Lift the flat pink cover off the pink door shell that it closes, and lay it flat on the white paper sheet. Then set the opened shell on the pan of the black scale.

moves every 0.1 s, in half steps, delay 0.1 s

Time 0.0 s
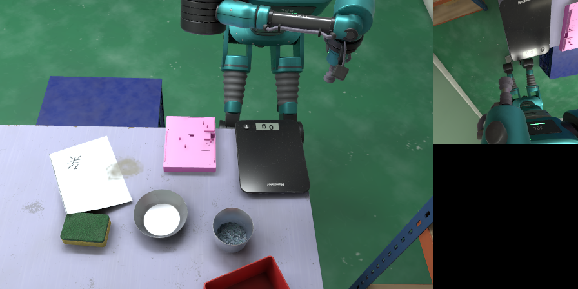C554 R564667420500600500400500500040e496633431

hold
R493504499
R482510499500502500500
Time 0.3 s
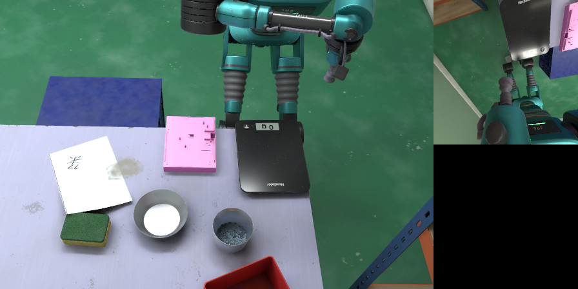C554 R564668420500600500400500499040e495633431

R459520496500510500500
R436532496500520500500
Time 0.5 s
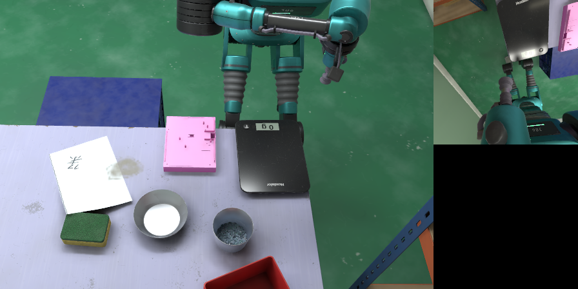C554 R560670419500600500400500503040e491634431

R418540495500526500500
R408546493500532500500
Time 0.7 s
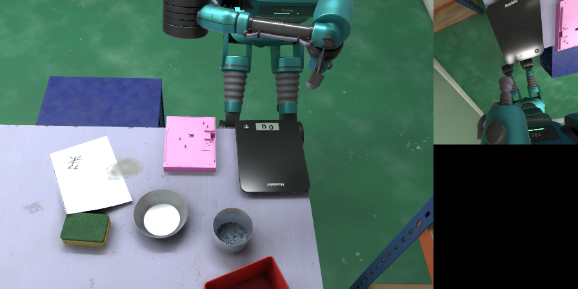C554 R551674419500600500401500513040e482637432

R404548492500534500500e410526523
R402550493501536501500e411526530
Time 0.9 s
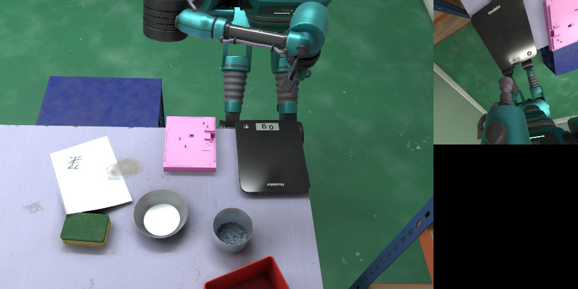C554 R540680418500600499403500526040e472640434

R405552493501536501500e415528534
R405552493500534500500e421528540
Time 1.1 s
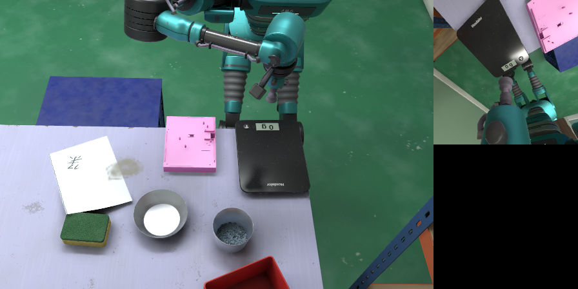C554 R527687417500600500409500542040e463643438

R407552492500534500500
R408554493501536501500
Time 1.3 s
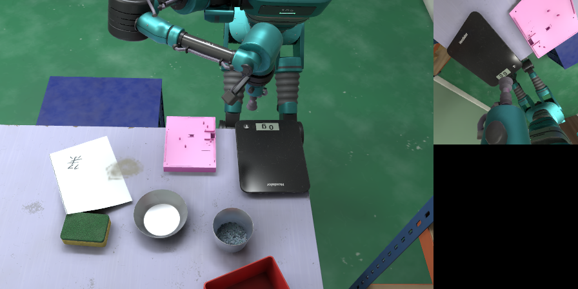C554 R519691416500600500414501551040e454646443

R408556493500536500500
R411558493500534500500
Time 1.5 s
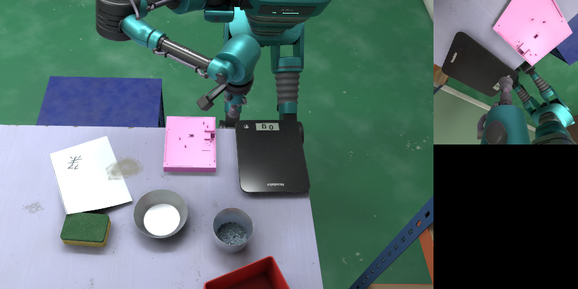C554 R509697415501600500422501562040e447651448

R417560493501532501500
R426560494499530501500
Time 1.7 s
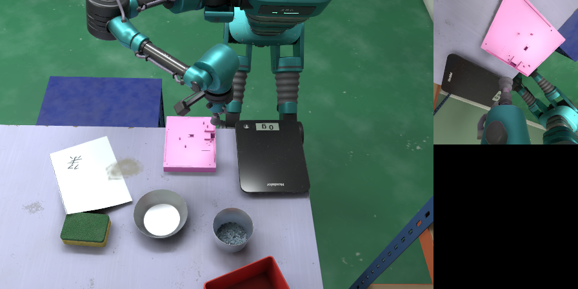C554 R499704415500600500430500571040e441655453

R445550496499520501500
R466534497500510500500
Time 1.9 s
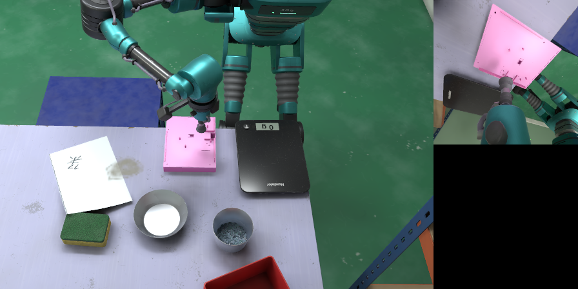C554 R492711414500600500437500578040e438658457

R484518499e496500510
R493506499
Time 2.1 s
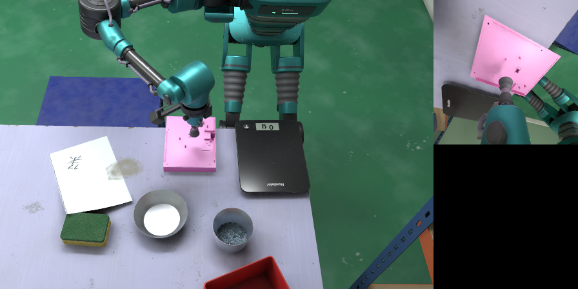C554 R491712414500600500438500578040e437658458

hold
hold
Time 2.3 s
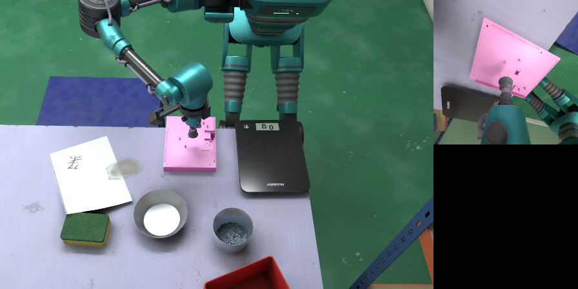C554 R491712414500600500438500578040e437658459

R503502500
R503508500
R501518501
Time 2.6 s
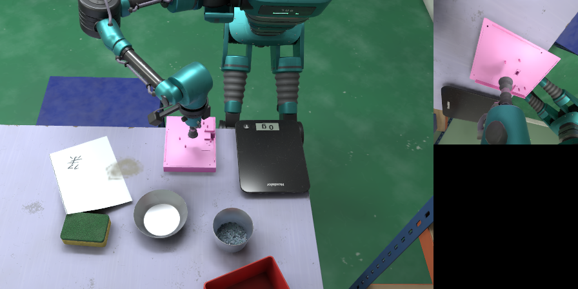C554 R491713414500600500437500578040e437658458

R501532501
R503542500
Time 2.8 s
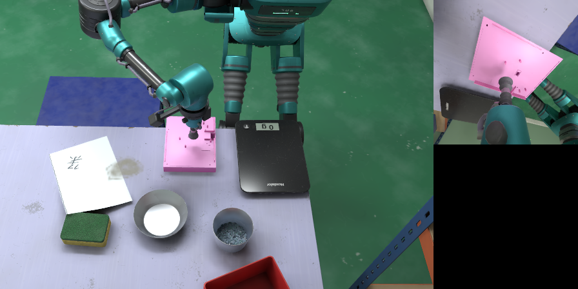C554 R491715414500600500438500578040e437660458

R501536499
R500526500500500500460
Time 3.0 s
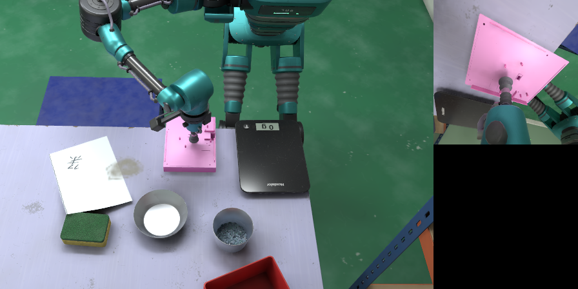C554 R491720414500600500437500578040e438661457

R500518500
R500514500
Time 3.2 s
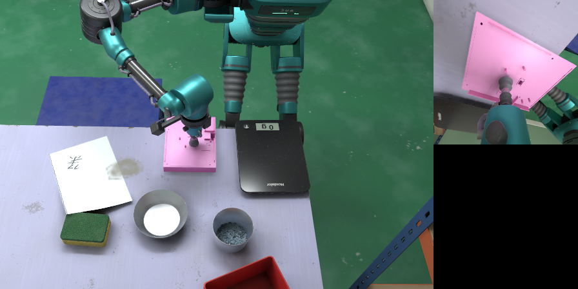C554 R491723414500600500437500578040e438662457

hold
hold
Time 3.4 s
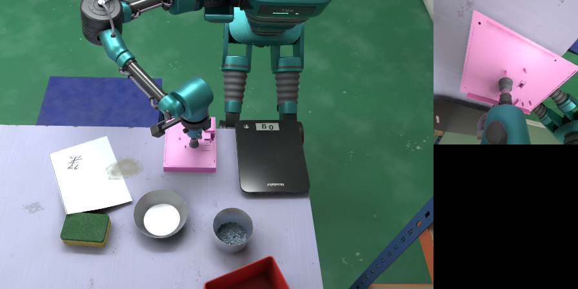C554 R491723414500600500438500578000e438662457

R499494501
R499484501
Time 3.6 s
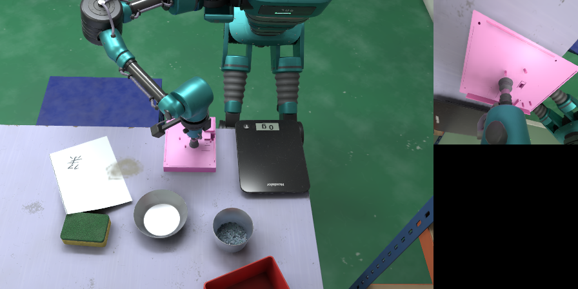C554 R491723414500600500437500578000e438662457

R496466499
R490454496
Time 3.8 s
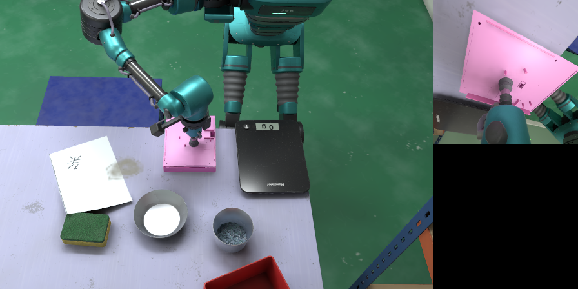C554 R491721414500600500437500578000e437661458

R484464496
R484480496
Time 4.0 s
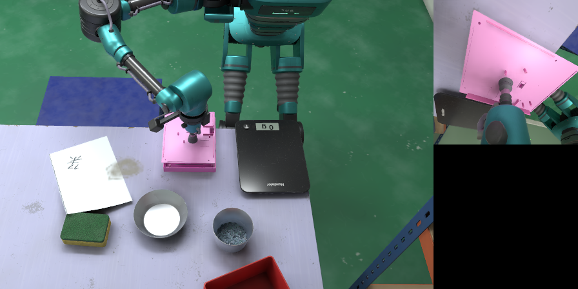C554 R490716414500600500437500578000e437660459

R490490496
hold
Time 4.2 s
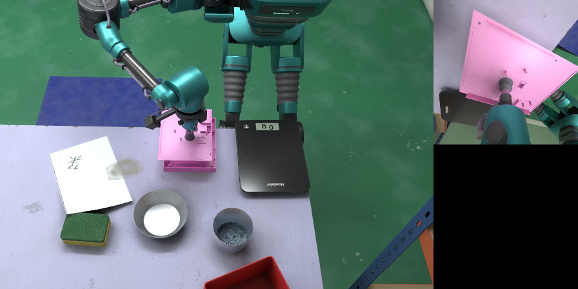C554 R488714413500600500437500578000e436660460

R500500500
hold
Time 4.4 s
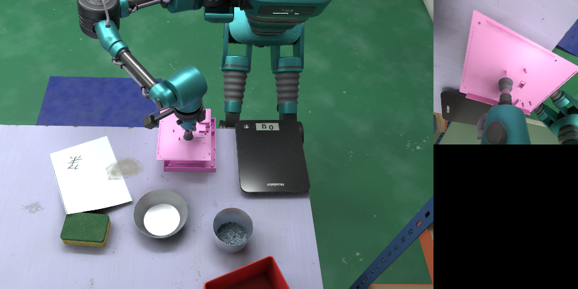C554 R488714413500600500438500578000e436660460

R500500500
R490498496
R475498492500498500500
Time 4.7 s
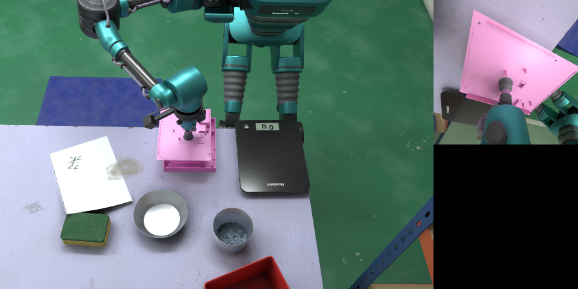C554 R487714413500600500437500578000e436660460

R452498486500492500500
R433498479499484501500e484500524
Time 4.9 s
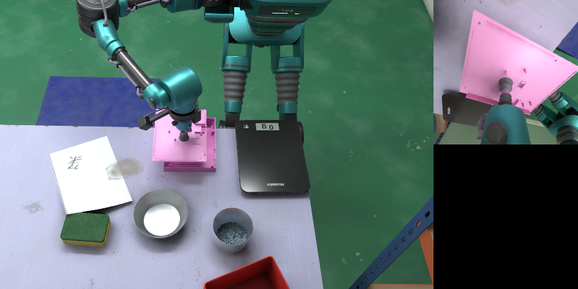C554 R482714411500600500435500576000e435660462

R417498473499480501500e485500530
R407498469500480500500e486504525
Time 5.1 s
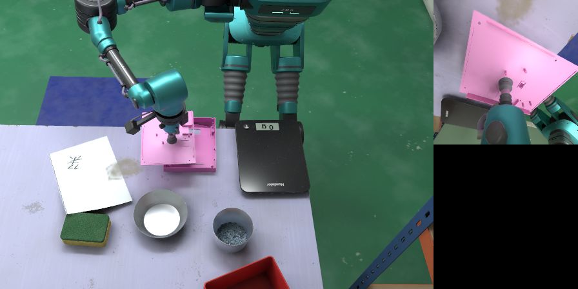C554 R473714408500600500430500571000e433660465

R404500469500480500500e489506520
R404500469499478501500e494504511
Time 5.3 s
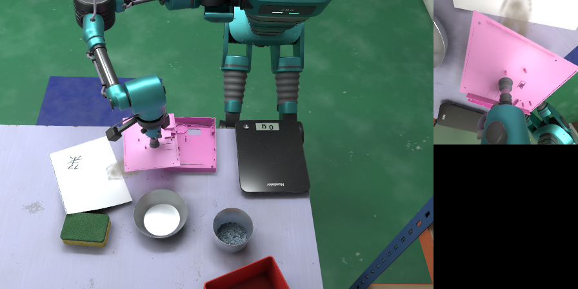C554 R460714404501600500423500564000e432661468

R405504468499478501500e499504504
R405508468499478501500e501504496
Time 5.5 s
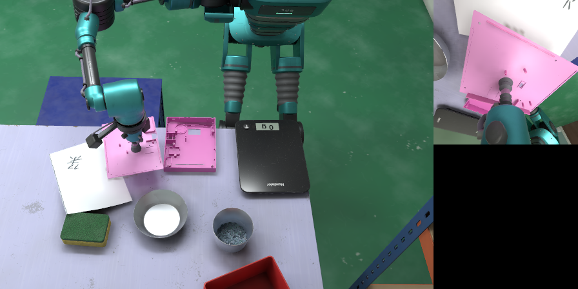C554 R449714400501600500418501558000e432662468

R408514470499478501500e504506490
R414522473499478501500e507510482
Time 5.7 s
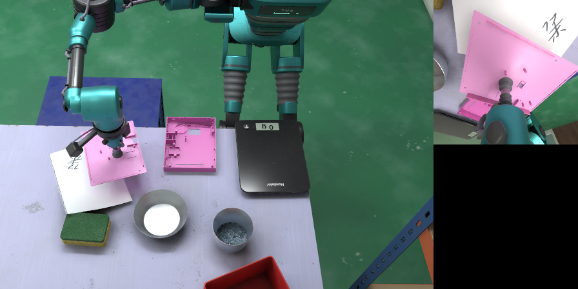C554 R442715398501600500415501552000e432662467

R432536478500484503500e510512476
R456546485500492503500
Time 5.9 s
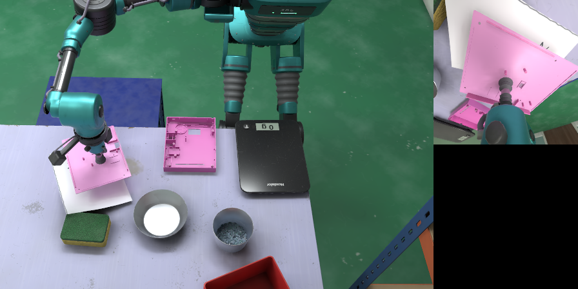C554 R433719396500600500412500547000e433663465

R477546492
R493538496
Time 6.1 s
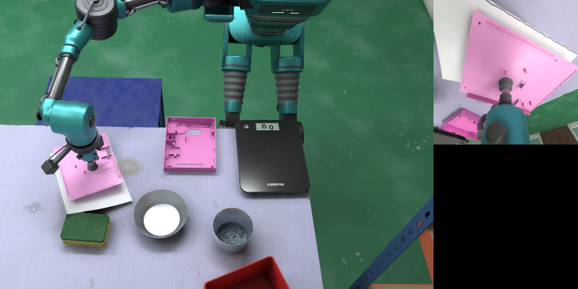C554 R430724395499600500411499546000e434665463

R499528499
R500518500499500499530
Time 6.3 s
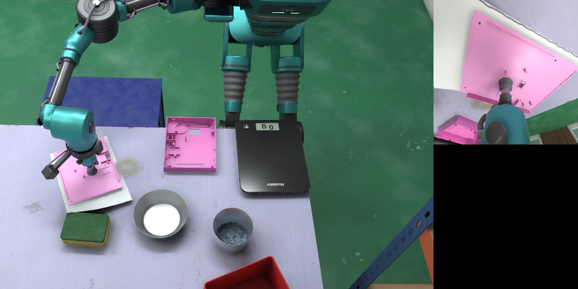C554 R430727394499600500411499546000e434666463

R500510500
hold
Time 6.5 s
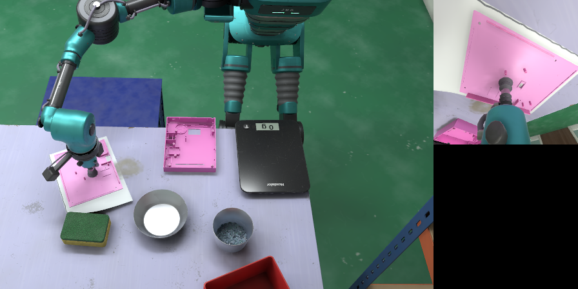C554 R430728394500600499411500546000e434667463

hold
hold
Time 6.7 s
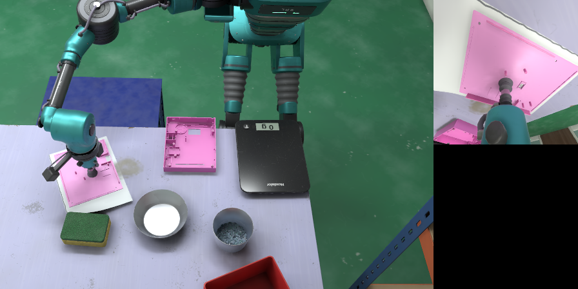C554 R430729394500600499411500546040e434667463

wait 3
R503488500
R504474501
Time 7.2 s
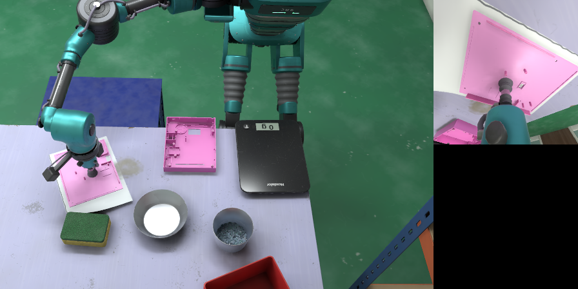C554 R430728394500600499411500546040e434667463

R517456506
R535444513
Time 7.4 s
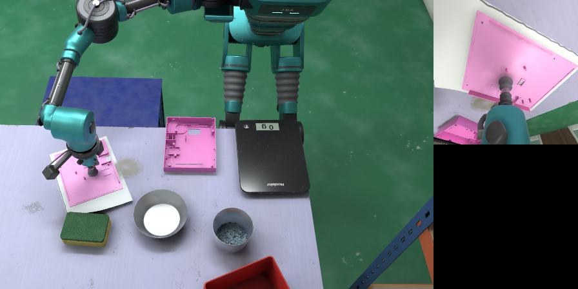C554 R432723395500600499411500546040e433665464

R561448521
R584460530
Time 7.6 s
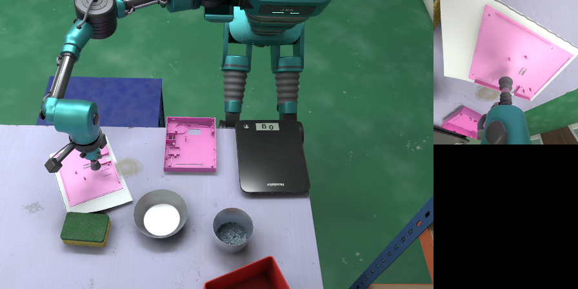C554 R436718396500600499411500546040e432663467

R596474534
R599484534
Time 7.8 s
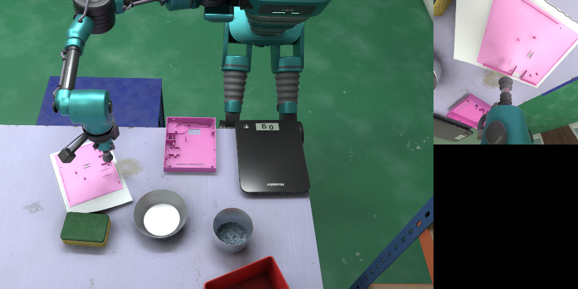C554 R446714400500600499411500546040e431662469

R602490534
R603494535
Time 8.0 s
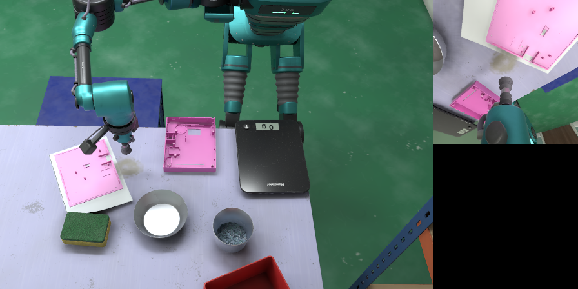C554 R457713404499600499411500546040e431662469

R603500535
R600506535
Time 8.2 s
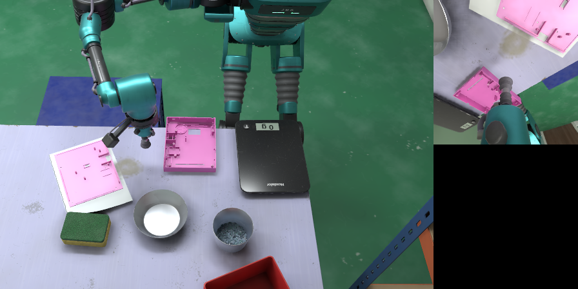C554 R468712408499600499411500546040e432662467

R595512532
R583514527
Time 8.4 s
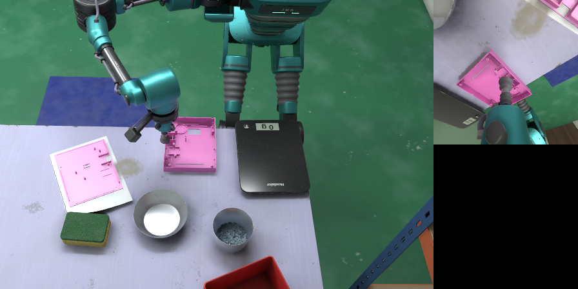C554 R479713411499600499411500546040e434662463

R559512520
R535510513e511480480
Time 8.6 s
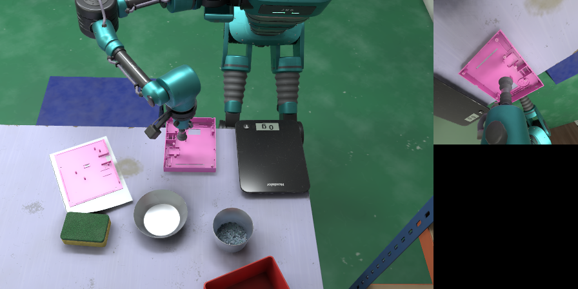C554 R488715414500600499411500546040e436662460

R516506507e506480492
Re501494496
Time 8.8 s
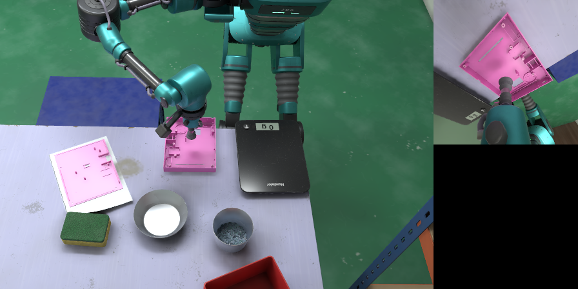C554 R491716415500600499411500546040e437660459

hold
R499500499
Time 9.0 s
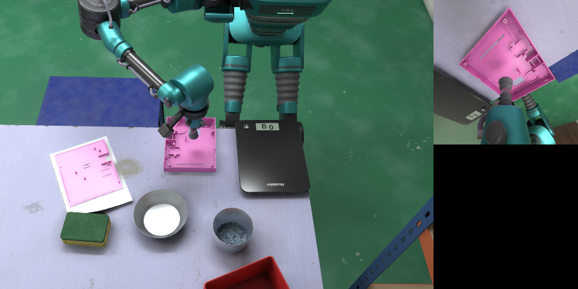C554 R491716415500600500411500546040e437660459

hold
hold
R500510500
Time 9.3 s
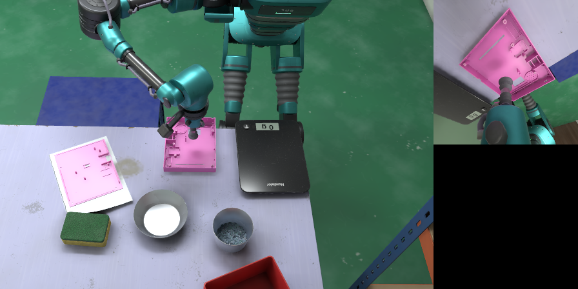C554 R491716415500600499411500546040e437660459

R500522500
R500538500
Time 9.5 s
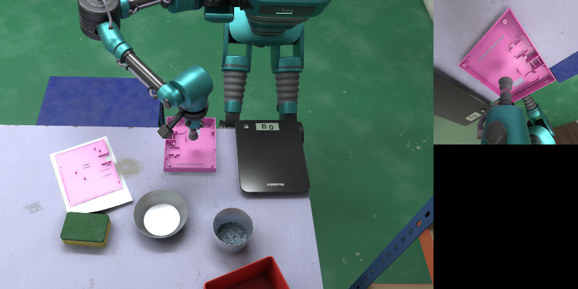C554 R491718415500600500411500546040e437661459

R500548500
R500542500
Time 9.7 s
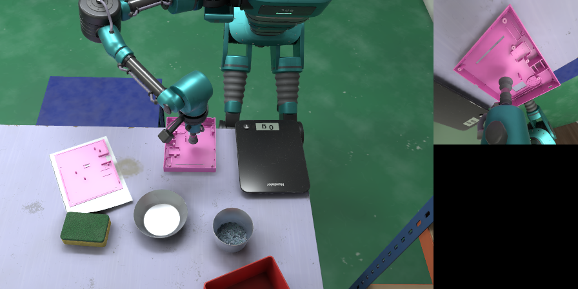C554 R491723415500600500411500546040e437663458

R501530501500500500460
R500520500
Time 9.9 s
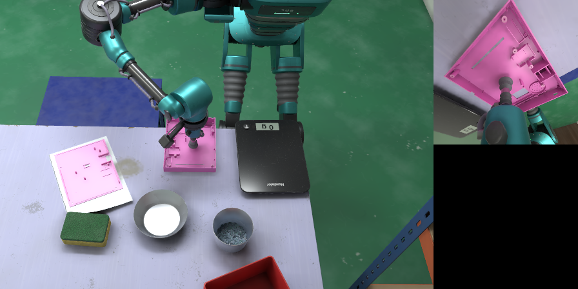C554 R491727415500600500411500546040e437664457

R500516500
hold
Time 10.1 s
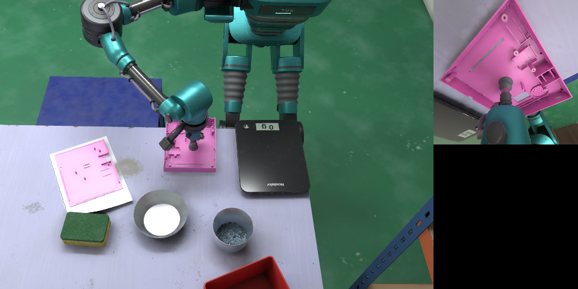C554 R491728415500600500411500546000e438664457

hold
R500494500
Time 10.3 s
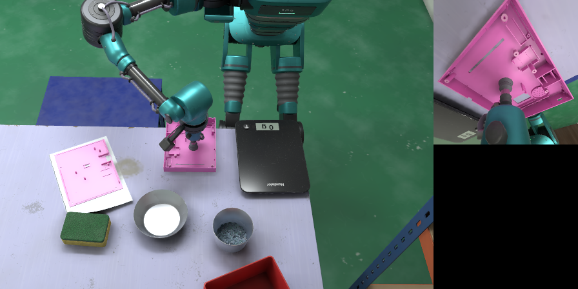C554 R491728415500600500411500546000e438664457

R500480500
R504460499e499478501
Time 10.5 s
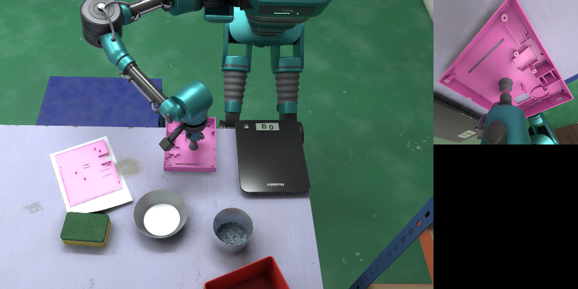C554 R491727415500600500411500546000e437664457

R511448497
R516456496
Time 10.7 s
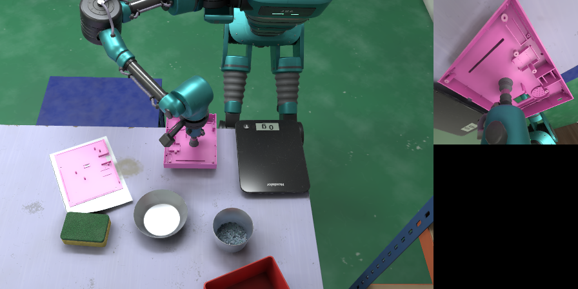C554 R492721415500600499411500546000e438661457

R517474497
R511490497
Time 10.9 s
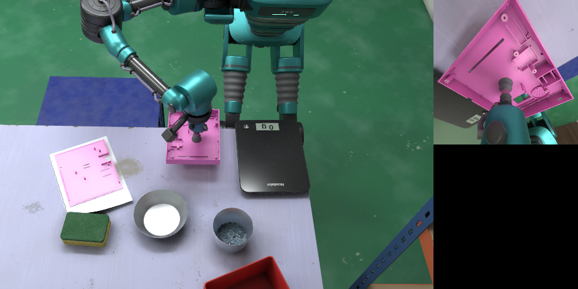C554 R494718415500600500411500546000e439660456

hold
R500500500
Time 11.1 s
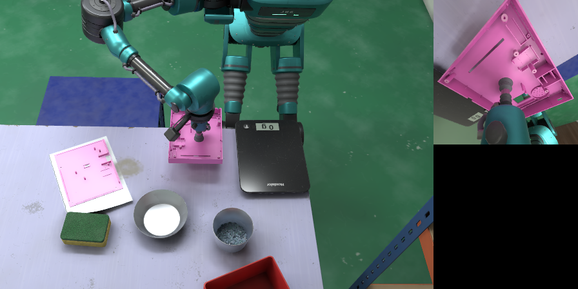C554 R494718415500600500411500546000e439660456

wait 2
R511498497
R527498493
